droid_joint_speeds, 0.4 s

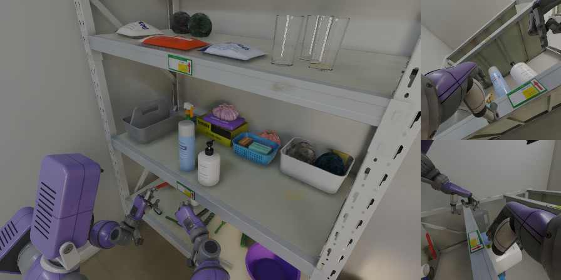R joints 156 74 -112 119 -161 -22 -142, 550 -112 960, 70 59 -41, -23 73 64, 0, tips 21 44 80, 18 47 124, 6 44 75, -10 40 66. L joints 71 33 -57 132 -73 -65 78, 552 67 920, 100 0 0, 0 1 -100, 33, tips 15 -14 109, 15 -80 110, 6 -43 74, -10 -40 66. Torso joints 184. Camera 105 -577 1661, 67 54 -51, 64 -77 3

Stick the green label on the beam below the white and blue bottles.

done
